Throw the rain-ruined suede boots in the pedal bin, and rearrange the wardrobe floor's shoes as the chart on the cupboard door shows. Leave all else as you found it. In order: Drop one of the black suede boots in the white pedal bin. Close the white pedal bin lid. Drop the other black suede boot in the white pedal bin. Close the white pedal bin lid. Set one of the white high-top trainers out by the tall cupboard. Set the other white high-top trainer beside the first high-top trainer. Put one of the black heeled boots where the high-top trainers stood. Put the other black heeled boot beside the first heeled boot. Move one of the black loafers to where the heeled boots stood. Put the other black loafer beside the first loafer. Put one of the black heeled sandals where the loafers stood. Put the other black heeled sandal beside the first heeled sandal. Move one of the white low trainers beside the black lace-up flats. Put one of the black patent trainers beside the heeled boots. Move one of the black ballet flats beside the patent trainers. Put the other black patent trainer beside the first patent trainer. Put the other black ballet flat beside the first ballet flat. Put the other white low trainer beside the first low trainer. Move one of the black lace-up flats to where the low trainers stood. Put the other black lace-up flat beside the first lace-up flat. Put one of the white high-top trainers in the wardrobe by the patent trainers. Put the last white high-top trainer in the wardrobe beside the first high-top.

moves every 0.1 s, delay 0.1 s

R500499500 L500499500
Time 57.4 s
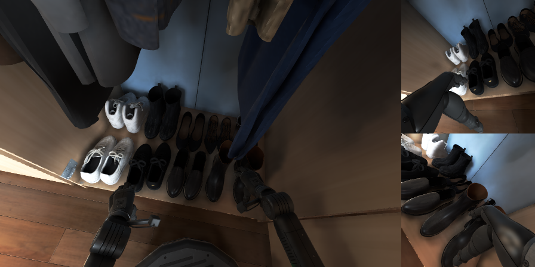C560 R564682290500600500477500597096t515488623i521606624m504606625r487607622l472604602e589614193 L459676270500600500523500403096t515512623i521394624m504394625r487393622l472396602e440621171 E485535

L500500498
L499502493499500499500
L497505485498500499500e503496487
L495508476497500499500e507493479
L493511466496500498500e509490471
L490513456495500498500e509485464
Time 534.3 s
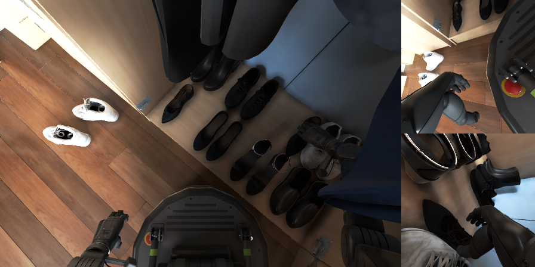C577 R625696293541586532422514561066t515506624i521587626m504588625r487588621l473589609e596609207 L429675198488594467499467406063t515492624i521414625m504414625r487414622l473412610e428569134 E500546

R501515505
R500512504
R499508503
R499507502
R501512502t502501500
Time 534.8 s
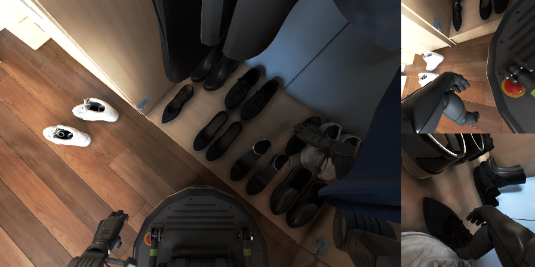C577 R626702296541586532422514561072t513503624i521589625m504590625r487590621l473588610e594611215 L429675199488594467499467406063t515492624i521414625m504414625r487414622l473412610e428569134 E500546

R502518503
R502521502500499501500t507504501
R502513504t504501500
R500507501
hold
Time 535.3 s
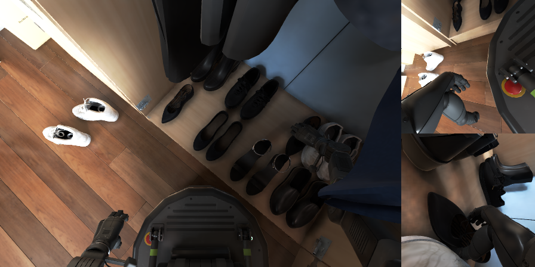C577 R626710297541585532422515561070t515504624i521589625m504590625r487590621l473588610e592609229 L429675198488594467499467406063t515492624i521414625m504414625r487414622l473412610e428569134 E500546

Rt503502501
Rt501502501i500498500m500497500r500497500l499500500
Rt499501500i500495500m500495500r500495500l499498500
Rt498500500m500495500r500495500l499499500
Rt499499500i500495500m500495500r500495500l499501499
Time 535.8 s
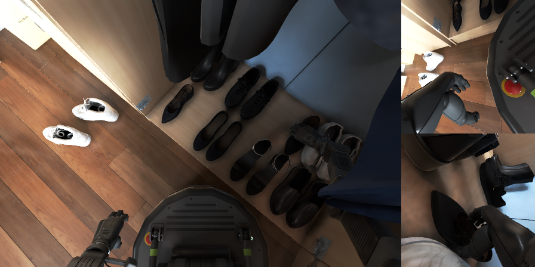C577 R626711297541586532422514561065t516505625i521586625m504586625r487586621l473584611e592608231 L429675198488594467499467406063t515492624i521414625m504414625r487414622l473412610e428569134 E500546

Ri500495500m500495500r500495500l499503498
Ri500495500m500495500r500495500l499503498
Ri500501500m500495500r500495500l499508498
Rt500499500i500501500m500495500r500495500
Rm500495500r500495500
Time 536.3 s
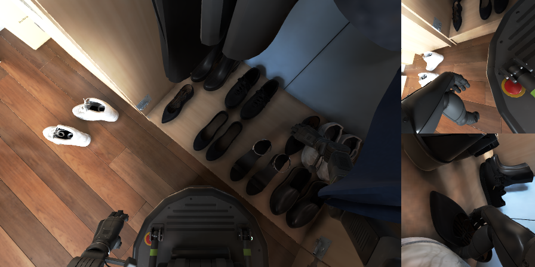C577 R626711297541586532422514561061t515504625i521582626m504579625r487579621l473586610e592608231 L429675198488594467499467406063t515492624i521414625m504414625r487414622l473412610e428569134 E500546

Rt500506500i500496500m500499500
Rt501523499i500488499m500495499l500499500
Rt502539494i499480497m500492498
Rt503541492i499479496m500488497l500498501
Rt503541490i499475495m501484496r500494499l500497501
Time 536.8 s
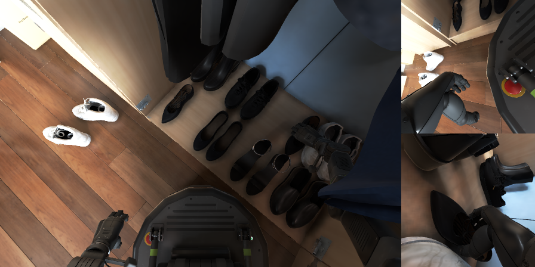C577 R626710297541586532422514561054t515510625i521580626m504578625r487575622l473589609e592608231 L429675198488594467499467406063t515492624i521414625m504414625r487414622l473412610e428569134 E500546

Rt503540490i500473494m501482495
Rm501482495r501493499l500499500
Rr501494499
hold
R500498499t503539489r500495499l500499500
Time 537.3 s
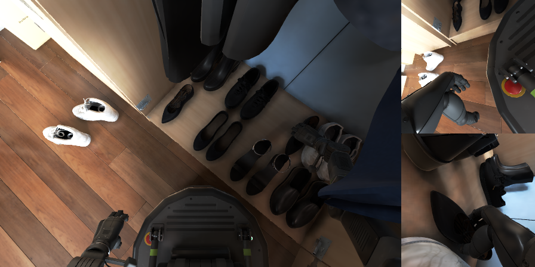C577 R626710297541586532422514561047t515512625i522575625m504574625r488572621l472587610e592608231 L429675198488594467499467406063t515492624i521414625m504414625r487414622l473412610e428569134 E500546

R501493498501501500500
R499487498
R497479497
R496473496
R496466496
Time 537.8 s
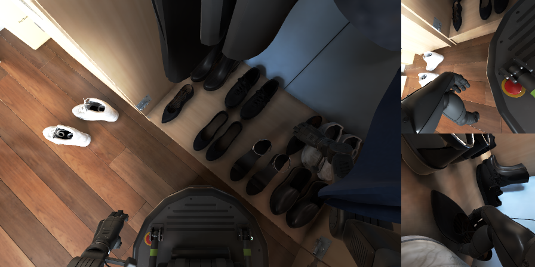C577 R626705296541586532422514562047t516512625i522575625m504573625r488571621l473586610e592610221 L429675198488594467499467406063t515492624i521414625m504414625r487414622l473412610e428568134 E500546

R497461497
R497454497
R497451497500500501500
R498451499
R499455499e510491481
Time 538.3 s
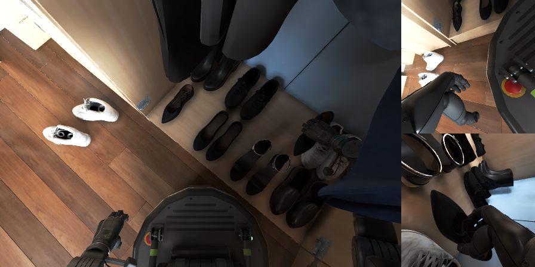C577 R624683294540586532422514561047t516512625i522575625m504573625r488571621l473586610e599607202 L429675198488594467499467406063t515492624i521414625m504414625r487414622l473412610e428569134 E500546

R499461499
R499470499
R499482500
hold
hold
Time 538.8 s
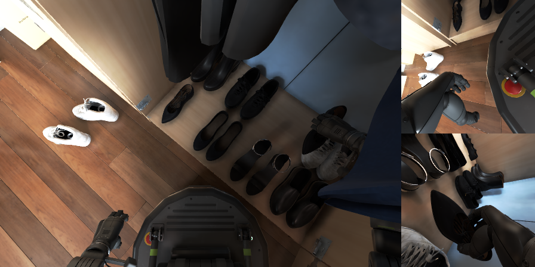C577 R624668294540586532422514561047t516512625i522575625m504573625r488571621l473586610e604603195 L429675198488594467499467406063t515492624i521414625m504414625r487414622l473412610e428569134 E500546

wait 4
R500498500
hold
hold
R491500498499500500500
R481503496498499500500
R473505494497499500500
R470505493496500500500t501539489m500486496r500495499
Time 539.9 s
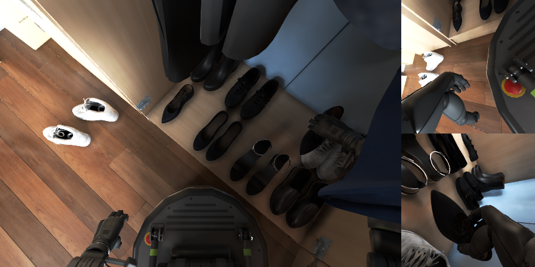C577 R620669293540586531422514561047t516512625i522575625m504573625r488571621l473586610e602604194 L429674198488594467499467406063t515492624i521414625m504414625r487414622l473412610e428568134 E500546

R465505491496500501500e483508493
R460505490496500501500e480510492
R455504490496500501500e477510491
R453502490496500500500e475511492
R452498490497501500500e472510491
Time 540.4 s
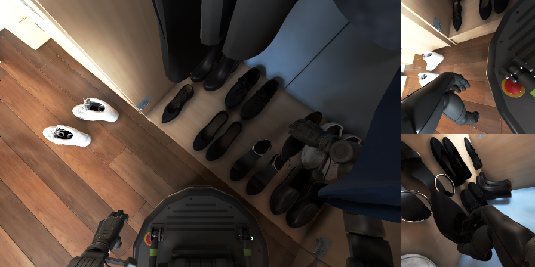C577 R601672288539589524422518559047t516512625i522575625m504573625r487571621l473586610e594608190 L429675198488594467499467406063t515492624i521414625m504414625r487414622l473412610e428569134 E500546

R452496490498503501500e469510490
R454492491499504501500e468509490
R457491492499504501500e468508491
R462490494500503501500e475504493
R468489495500503500500e489500494
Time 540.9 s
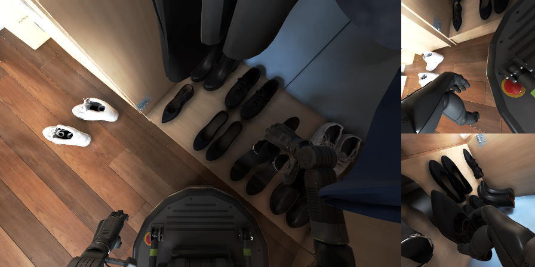C577 R576670283539590519424519563047t516512625i522575625m504573625r487571621l473586610e577613185 L429674198488594467499467406063t515492624i521414625m504414625r487414622l473412610e428568134 E500546

R474490496501503500500e499498495
R479491497501503501500t500539489r501495499e501499496
R488494498e501500498
Re501500499
hold
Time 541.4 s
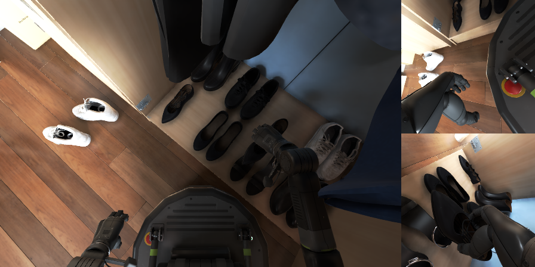C577 R564666281539590518428518567047t516512625i522575625m504573625r488571621l473586610e575613183 L429675198488594467499467406063t515492624i521414625m504414625r487414622l473412610e428569134 E500546

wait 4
R500500500
hold
hold
hold
B503503504
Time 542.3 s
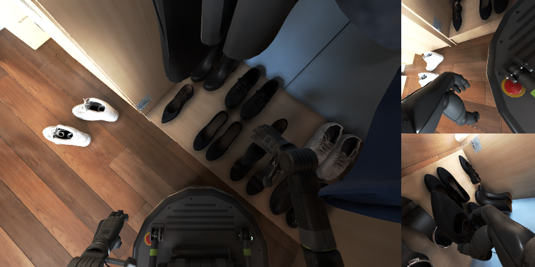C577 R563666281539590518427518566047t515512625i522575625m504573625r488571621l473586610e575613183 L429675198488594467499467406063t515492624i521414625m504414625r487414622l473412610e428568134 E500546

B511511517
B522521534
R498499501 B532531549
B538538558
B540540560
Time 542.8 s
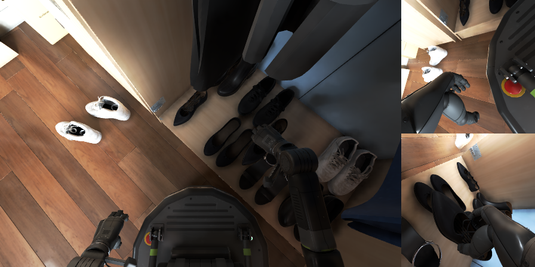C577 R563667281539590518427518566047t515512625i522575625m504573625r488571621l473586610e574613183 L429675199488594467500467406063t515492624i521414625m504414625r487414622l473412610e428569135 E500546

B538538557
B531531548
B521521534
B510510516
hold
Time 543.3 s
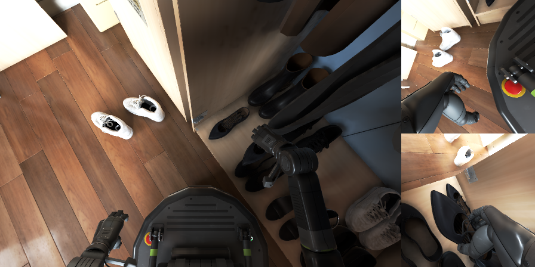C577 R564666280539590517428519566047t515512625i522575625m504573625r488571621l473586610e575613182 L430675198489594467499466406063t515492624i521414625m504414625r487414622l473412610e429568133 E500546

hold
hold
hold
hold
hold
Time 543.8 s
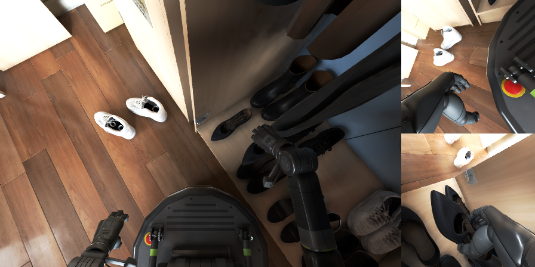C577 R563666281539590518427518566047t515512625i522575625m504573625r488571621l473586610e575613183 L429675198488594467499467406063t515492624i521414625m504414625r487414622l473412610e428568134 E500546

hold
R495506502500502499500e498502503
R490513505500505499500e496503507
R486519508501507498500e494504510
R483522510502508497500e492505512
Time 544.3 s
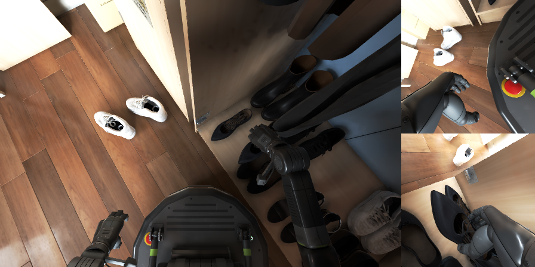C577 R561670282541590516431519570047t515512625i522575625m504573625r488571621l473586610e574614184 L429675198488594467499467406063t515492624i521414625m504414625r487414622l473412610e428569134 E500546

R479526511503508497500e488506513
R478526513505507498500e486506514
R480528513506506498500e490506515
R485531512505504498500e495505517
R492532511504502499500e501504520
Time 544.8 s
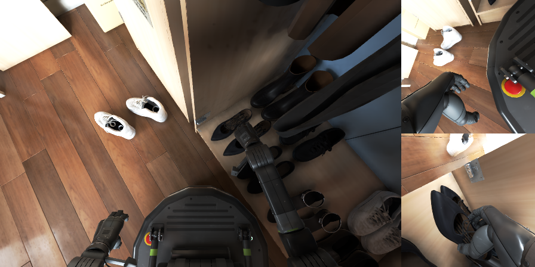C577 R551685289547587516442517579047t515512625i522575625m504573625r488571621l473586610e568617191 L429674198488594467499467406063t515492624i521414625m504414625r487414622l473412610e429568134 E500546

R497533510504501500500e504502522
R502534507502500500500e507502523
R505534506e503502522
R506529504e496502517
R503522502e492502511
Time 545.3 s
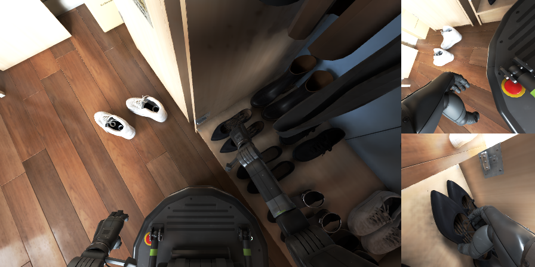C577 R551704293548586519443514581047t515512625i522575625m504573625r488571621l473586610e569618203 L429675198488594467499467406063t515492624i521414625m504414625r487414622l473412610e428568134 E500546

R501515501e492501508
R501510501t500530493i499483496m500489496r500496499e494501506
R501504500t500510499i499494499m500496499r500499500e497500503
Rt500499500i500501500m500501500r500501500
Ri500502500m500502500r500502500l500502500
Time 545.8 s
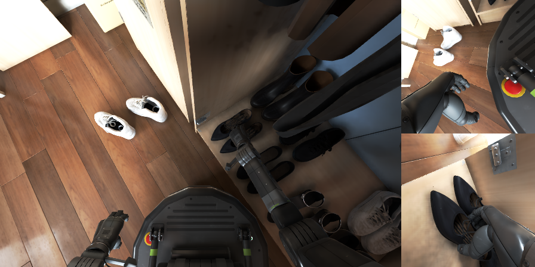C577 R551711294548586519443514581049t515510624i521576625m504574625r488571621l473586610e566619207 L429675198488594467499467406063t515492624i521414625m504414625r487414622l473412610e429569134 E500546

Rt501500500i501502500m500502500r500502500l501500500
Rt501500500i500502500m500502500r500502500l500503500
Rt500498500i500505500m500506500r500507500l500505498
Rt500501500i500505500m500507500r500509500l500504499
R500498500t500503500i500504500m500507499r500508500
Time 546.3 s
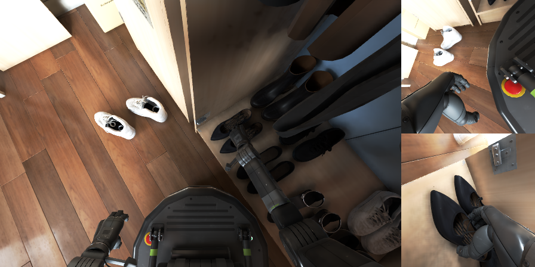C577 R551711294548586519443514581058t515507624i522581625m504579626r488577622l473590609e566619207 L429675198488594467499467406063t515492624i521414625m504414625r487414622l473412610e429569134 E500546

R498492500i499500500r500504500l500499501
R497485499t500504500r500501500
R496476497t499504500m500499500l500497501
R496469496t500508500i500496500r500496500l500497500e516497487
R495464496t501516499i500492500m500495500r499500500l499496500e517497488
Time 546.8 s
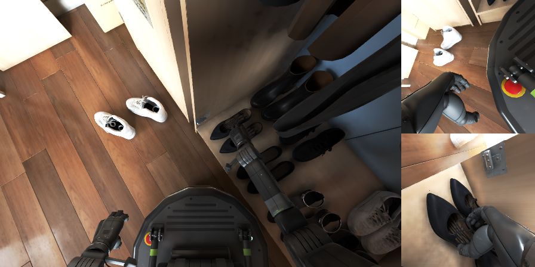C577 R550703293548586519442514581057t515511624i521582625m504584625r488583622l473588610e568619204 L429675198488594467499467406063t515492624i521414625m504414625r487414622l473412610e429569134 E500546

R495462496t500499500i501500500m500498500r500501500l500495500e515496489
R495465497i500503500r500502500l499501499
R497471498i500504500l499504498
R499483499l499505498
Rl499504498
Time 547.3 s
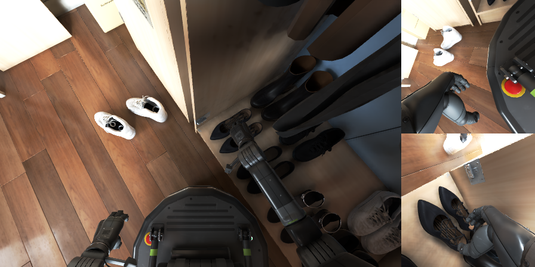C577 R548686292548586519442514581054t515512624i521582625m504581625r487582622l474581611e575617199 L429675198488594467499467406063t515492624i521414625m504414625r487414622l473412610e428569134 E500546

Rl499503498
Rl499503498
R500499499500501500500t500497500i500503500m500503500r500502500l499505499
R502500491500503501500t500492500i500508500m500509500r500508500l500507498
R503500482499506501500t500487500i500513500m500514500r500513500l500511497
R504499476498509501500t500483500i500516500m500516500r500517500l500513495
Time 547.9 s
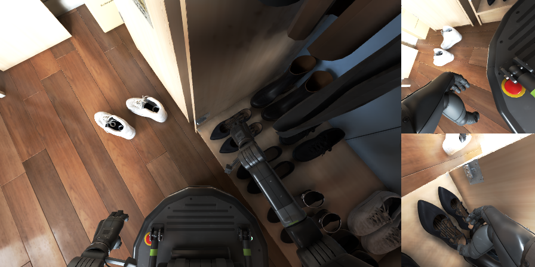C577 R548686290548586518444514582061t515509625i521585626m504585625r487585622l473584611e575617197 L429675198488594467499467406063t515492624i521414625m504414625r487414622l473412610e428569134 E500546

R505499473498510502500t500483498i500513499m500517500r500514500l499516494
R508499467498512502500m500511500e496494473
R510498462498514501500i500506499r500506500e502492473
R511496459498516501500l498506497e500490470
R513495458498516501500e501488470
